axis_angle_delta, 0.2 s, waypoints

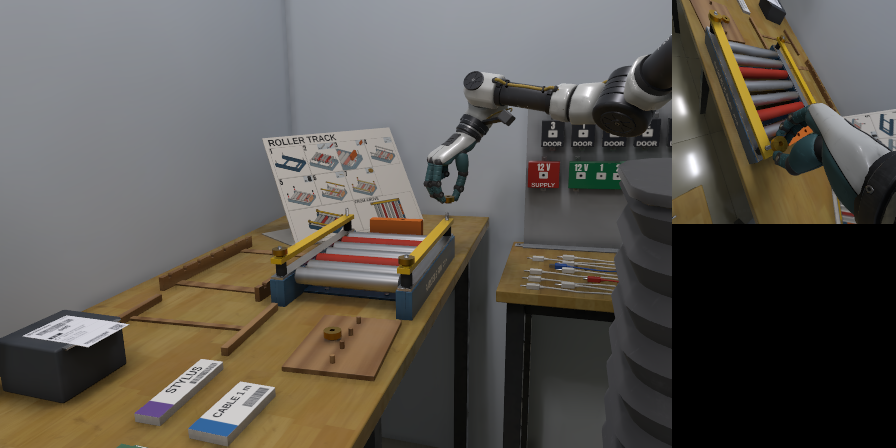R 453 -560 143, 1 0 -100, 77 63 0, 18, tips 15 31 124, 24 65 125, 6 63 125, -10 43 56, -22 42 51. Base. Camera 209 703 380, 37 -90 -22, -93 -37 -4

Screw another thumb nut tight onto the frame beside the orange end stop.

position: 0.2 0.1 0.0; rotation: -0.33 0.94 -0.09 0.2; gripper: 0.3; thumb: 0.2 1.8 -0.6; index: -0.2 -1.2 -0.4; middle: 0.0 -0.7 -0.3; ring: 0.0 0.0 0.0; little: 0.0 0.0 0.0
base: 0.0 0.0 0.0
